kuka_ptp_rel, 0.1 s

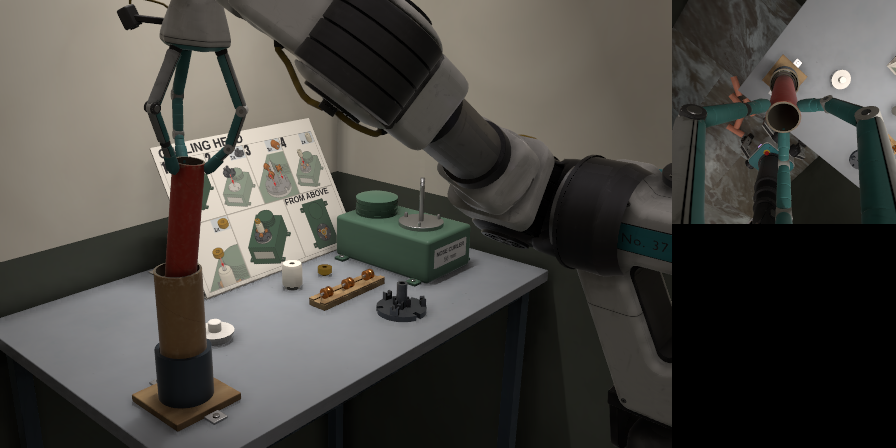R joints 130 -11 71 95 -118 -104 73, 354 -516 348, 9 -8 -99, -97 -23 -6, 36, tips 0 -24 199, 20 12 199, -22 12 199. Torso joints 225. Base. Camera 857 266 575, -66 -68 -32, -71 70 0

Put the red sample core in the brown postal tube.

PTP_REL {A1 0.36, A2 1.08, A3 1.78, A4 -2.05, A5 -0.67, A6 -0.22, A7 1.43}
GRIP(21.1)
